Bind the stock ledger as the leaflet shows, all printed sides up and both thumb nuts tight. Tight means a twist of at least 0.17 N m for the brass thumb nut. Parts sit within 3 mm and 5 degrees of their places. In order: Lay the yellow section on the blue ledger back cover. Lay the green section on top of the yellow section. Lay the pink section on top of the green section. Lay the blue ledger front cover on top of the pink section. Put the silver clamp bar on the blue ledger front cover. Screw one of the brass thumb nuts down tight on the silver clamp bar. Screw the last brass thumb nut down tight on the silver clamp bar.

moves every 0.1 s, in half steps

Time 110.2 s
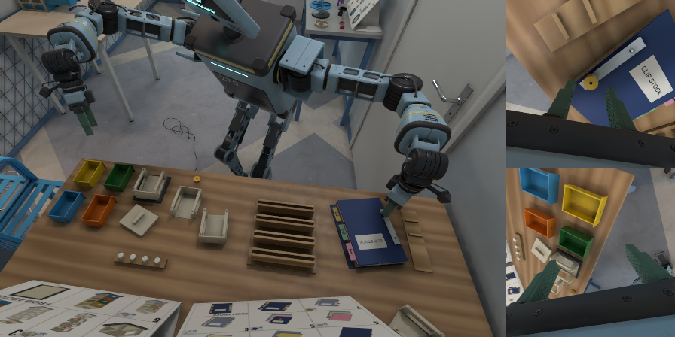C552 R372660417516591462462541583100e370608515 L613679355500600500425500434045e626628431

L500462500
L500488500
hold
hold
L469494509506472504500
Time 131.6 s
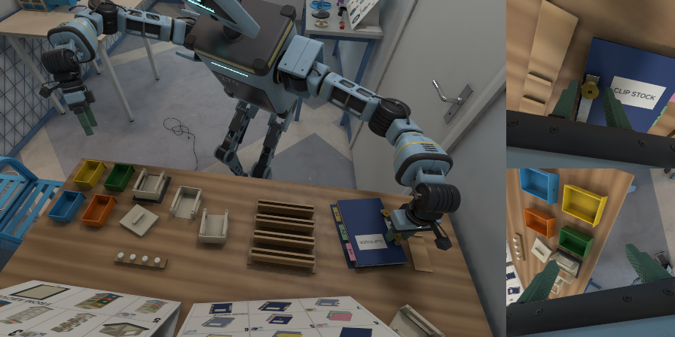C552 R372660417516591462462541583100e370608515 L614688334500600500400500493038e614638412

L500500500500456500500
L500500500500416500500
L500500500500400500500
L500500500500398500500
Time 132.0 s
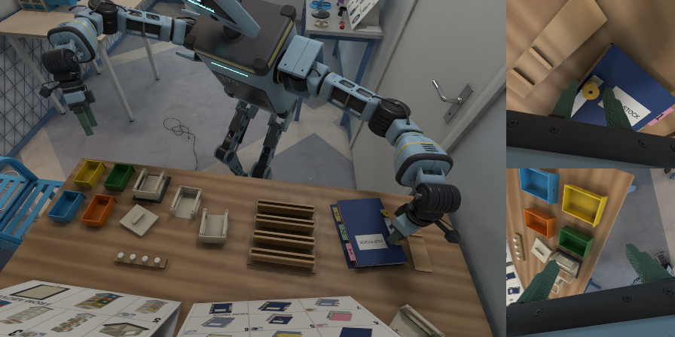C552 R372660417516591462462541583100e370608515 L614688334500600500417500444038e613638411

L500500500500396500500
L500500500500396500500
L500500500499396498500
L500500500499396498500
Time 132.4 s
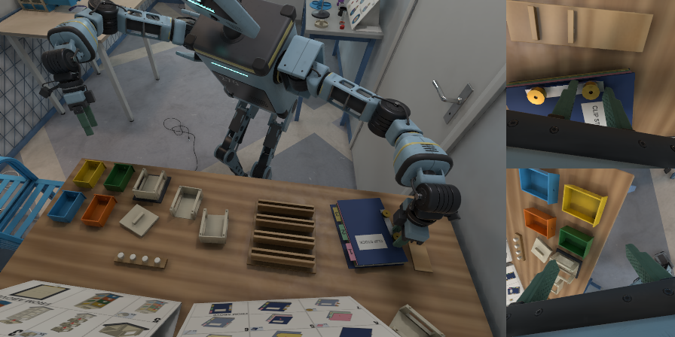C552 R372660417516591462462541583100e370608515 L614688334500600500481500402038e613638411

L500500500500398500500
L500500500498398501500
L500502500500396500500
L501500502500396500500
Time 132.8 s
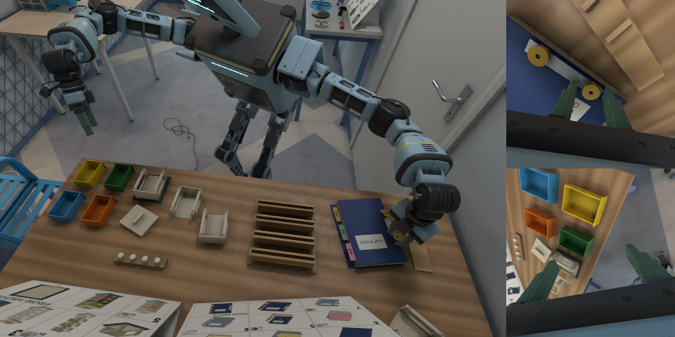C552 R372660417516591462462541583100e370608515 L614688334500600500556500417038e613639411

L500500500500396500500
L500500500500396500500
L500500500500398500500
L500500500499398498500
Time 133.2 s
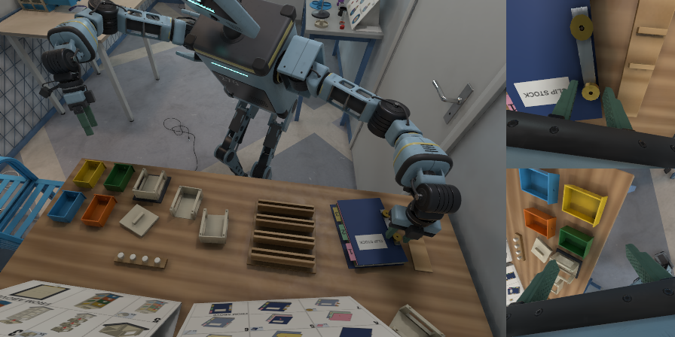C552 R372660417516591462462541583100e370608515 L614688334500600500598500481038e613639411

L500500500499396498500
L500500500500396500500
L500500500500396500500
L500500500500396500500
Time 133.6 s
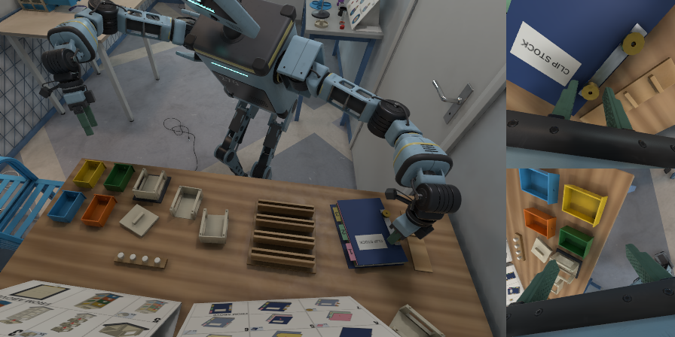C552 R372660417516591462462541583100e370608515 L614688334500600500583500556038e613639411

L500500500499398498500
L500500500499398498500
L500500500500396500500
L500500500500396500500e503492501
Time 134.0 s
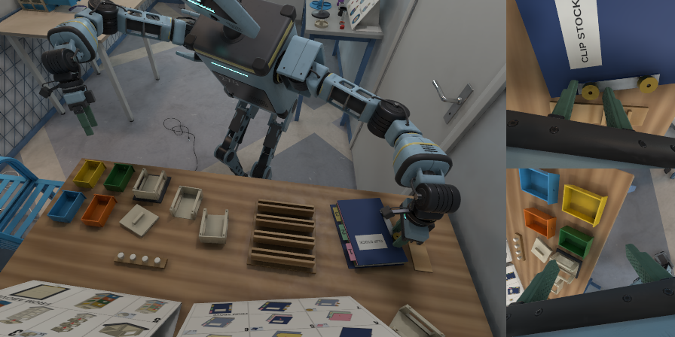C552 R372660417516591462462541583100e370608515 L614688334500600500519500598038e613639411

L500500500500396500500
L500498500498396501500
L500502500500398500500
L500500500500404500500
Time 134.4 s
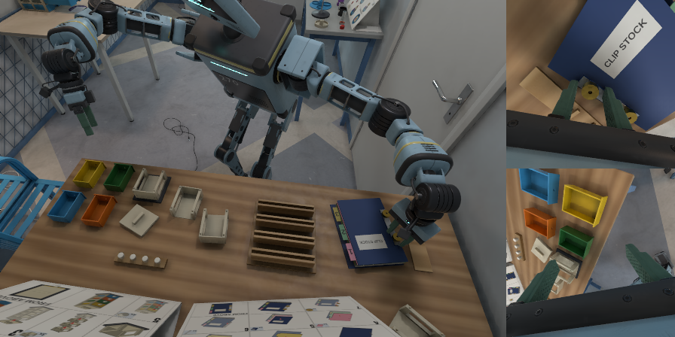C552 R372660417516591462462541583100e370608515 L614688334500600500444500583038e614638412

L500500500500440500500
L500500500500480500500
hold
L500500500500500500462
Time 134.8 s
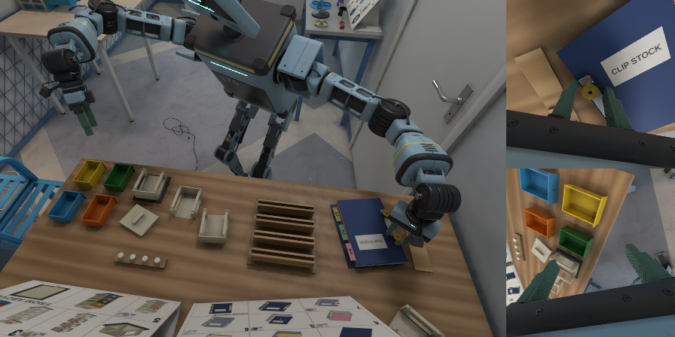C552 R372660417516591462462541583100e370608515 L614688334500600500424500565038e614638412

hold
hold
hold
L500500500500508500500
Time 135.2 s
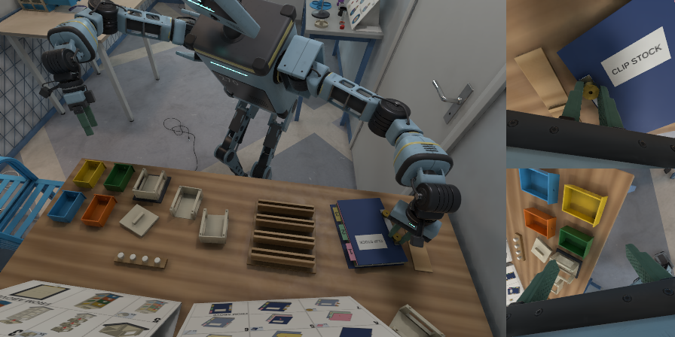C552 R372660417516591462462541583100e370608515 L614688334500600500424500565022e614638412

L500500500500544500500
L500500500500582500500
L500500500500600500500
L500500500500602500500
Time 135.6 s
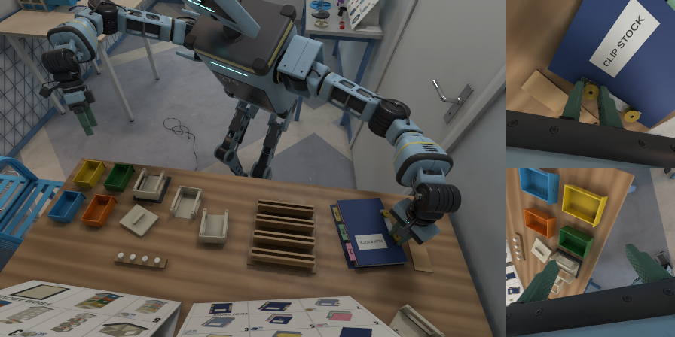C552 R372660417516591462462541583100e370608515 L614688334500600500466500594022e614638412

L500500500500604500500
L500500500500604500500
L500500500500604500500
L500500500502604499500
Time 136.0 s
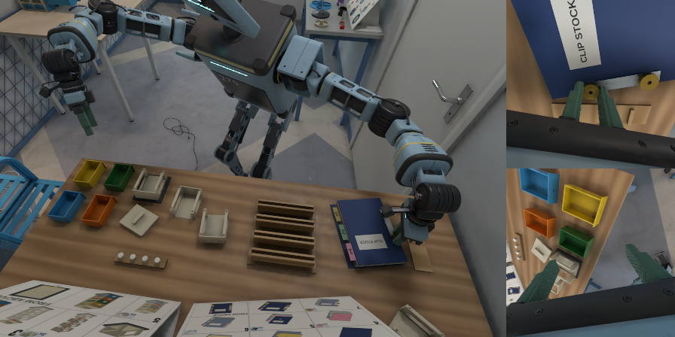C552 R372660417516591462462541583100e370608515 L614688334500600500543500590022e614638412

L500500500502602499500
L501500502500602500500
L501500502500604500500
L500500500500604500500
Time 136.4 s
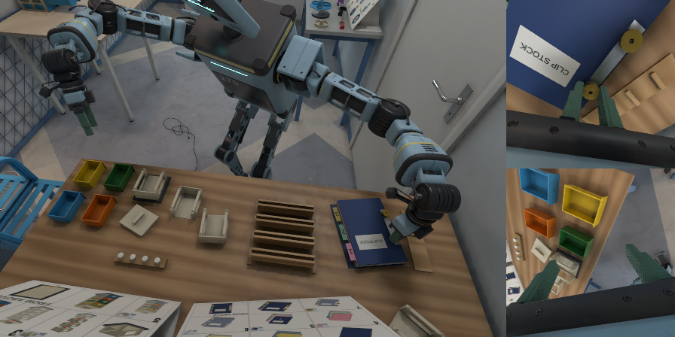C552 R372660417516591462462541583100e370608515 L614688334500600500594500534022e614638412

L500500500500604500500
L500500500502604499500
L500500500502602499500
L500500500500602500500
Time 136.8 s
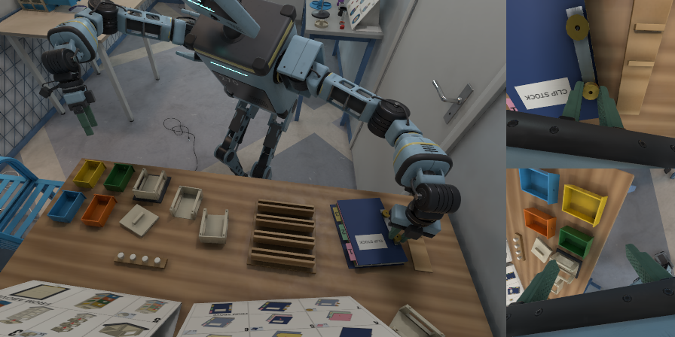C552 R372660417516591462462541583100e370608515 L614688334500600500591500458022e613639411

L500500500500604500500
L500500500500604500500
L500500500500604500500
L500500500500604500500
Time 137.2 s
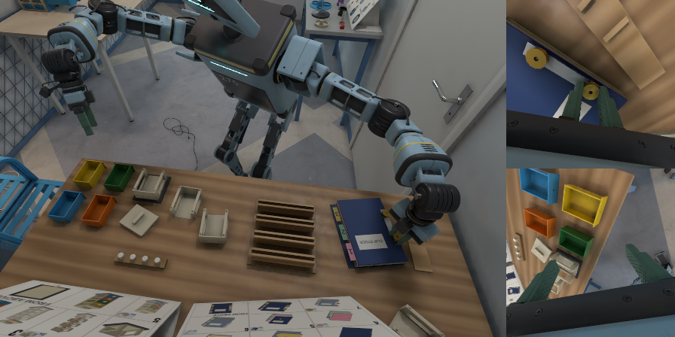C552 R372660417516591462462541583100e370608515 L614688334500600500534500406022e614639412

L500500500500604500500
L500500500502602499500
L500500500502602499500
L500500500502604499500
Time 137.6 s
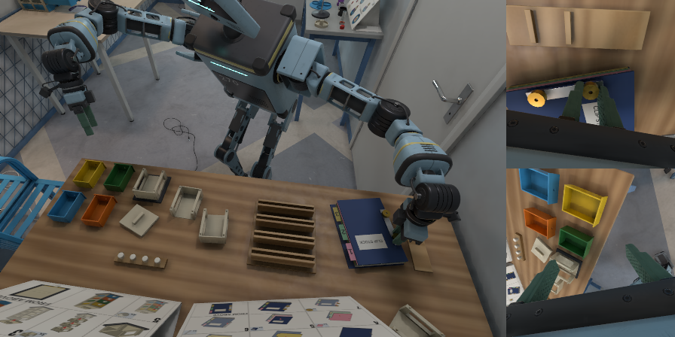C552 R372660417516591462462541583100e370608515 L614688334500600500458500409022e614639412

L500500500502604499500
L500500500502604499500e502494499
L500500500502604499500
L500500500502596499500
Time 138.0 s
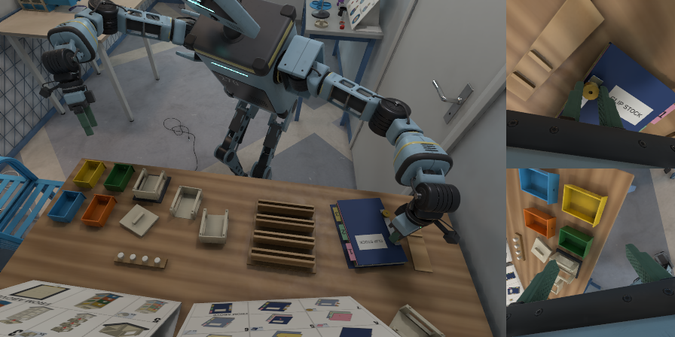C552 R372660417516591462462541583100e370608515 L614688334500600499406500466022e614638412

L500500500502560499500
hold
hold
L500500500500500500500
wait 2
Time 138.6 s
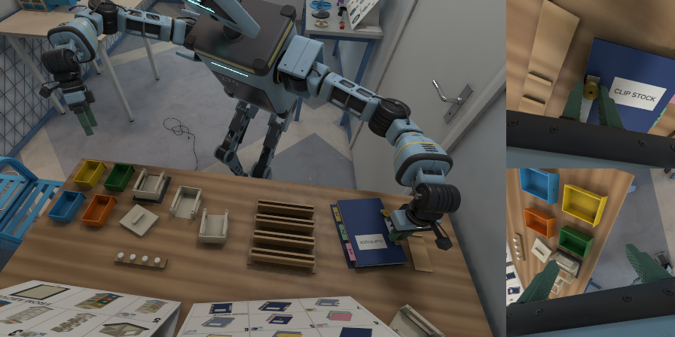C552 R372660417516591462462541583100e370608515 L614688334500600500400500492022e614638412

L500500500500500500516
hold
hold
hold
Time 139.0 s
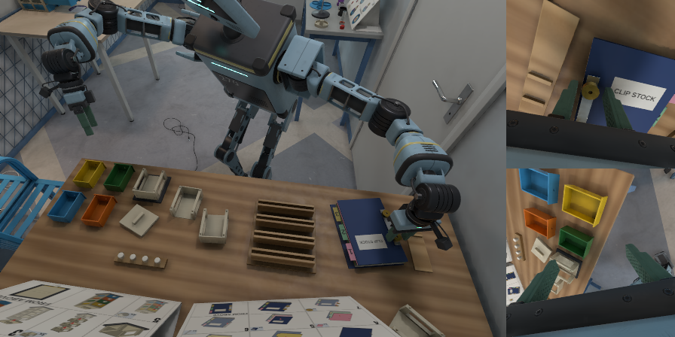C552 R372660417516591462462541583100e370608515 L614688334500600500400500492038e614638412

L500500500500492500500
L500500500500456500500
L500500500500418500500
L500500500500400500500
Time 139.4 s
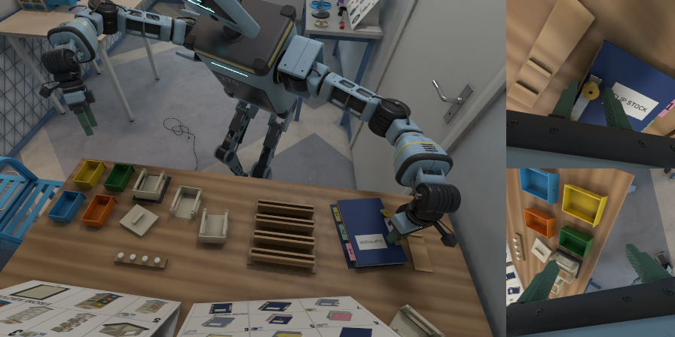C552 R372660417516591462462541583100e370608515 L614688334500600500408500460038e614638412

L500500500500398500500
L500500500500398500500
L500500500500396500500
L500500500500396500500
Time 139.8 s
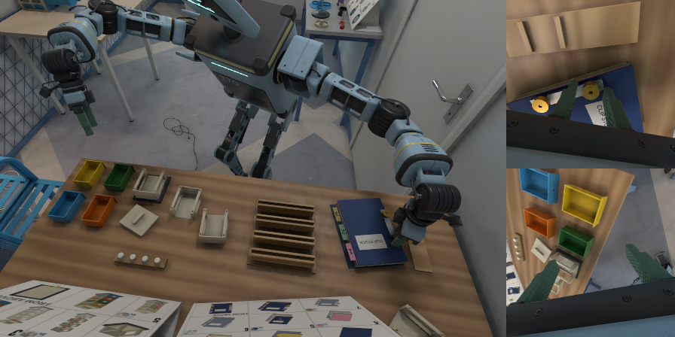C552 R372660417516591462462541583100e370608515 L614688334500600500463500407038e613638411

L500502500500396500500
L500500500499396498500
L500500500499396498500
L498500501498398501500
